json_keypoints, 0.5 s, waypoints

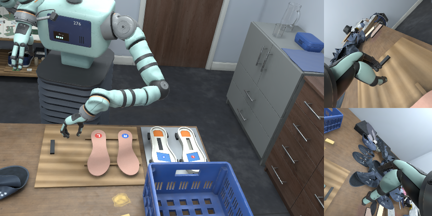R 496 -15 411, 0 0 -100, 100 0 0, 81, tips 13 -10 103, 18 89 104, 3 90 105. L 444 123 81, -1 0 -100, -32 95 0, 26, tips 13 -20 105, 18 -58 106, 4 -59 106. Base. Camera 1394 432 961, -81 2 -58, -9 98 16
{"right": {"points": [496.2, -15.4, 530.9, 445.9, -15.1, 410.9, 546.5, -15.4, 410.9], "thumb": [12.6, -10.3, 103.3], "index": [17.8, 89.0, 104.3], "middle": [3.4, 89.6, 105.3]}, "left": {"points": [445.4, 123.5, 201.2, 437.1, 145.1, 81.2, 451.7, 101.8, 81.1], "thumb": [12.8, -20.1, 104.6], "index": [17.9, -58.1, 105.6], "middle": [3.7, -58.7, 105.6]}, "base": [0.0, 0.0, 0.000]}

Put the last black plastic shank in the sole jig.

{"right": {"points": [496.3, -16.4, 530.8, 445.8, -16.1, 410.9, 546.4, -16.4, 410.8]}, "left": {"points": [465.2, 47.4, 178.6, 457.9, 69.1, 58.6, 472.9, 25.8, 58.6], "thumb": [12.9, -19.9, 104.6], "index": [17.9, -58.3, 105.7], "middle": [3.7, -58.0, 105.1]}}
